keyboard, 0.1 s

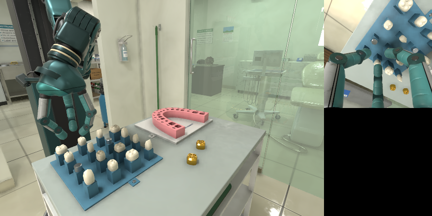R -220 176 372, 0 100 0, 56 0 83, 31, tips 0 -24 153, 20 12 152, -20 12 152. Base. Camera 321, -1 32 95, 100 2 0

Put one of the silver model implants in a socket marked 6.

> f1 s3 e3
